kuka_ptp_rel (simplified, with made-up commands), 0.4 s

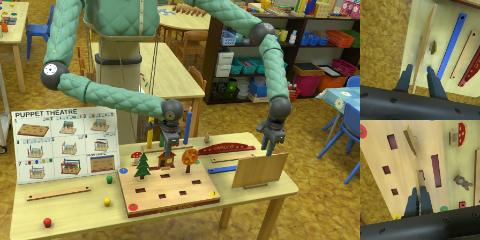R joints 52 19 -71 83 -127 89 149, 790 24 165, 0 -1 -100, -100 2 0, 5. L joints 67 44 -84 69 78 -74 113, 915 426 209, 0 -1 -100, -100 3 0, 32. Torso joints 912. Camera 1790 -391 1006, -77 35 -53, 35 93 11

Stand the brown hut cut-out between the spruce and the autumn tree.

R: PTP_REL {A1 -1.16, A2 -0.61, A3 -0.45, A4 -1.74, A5 -1.25, A6 -2.10, A7 0.30}
R: GRIP(0.1)
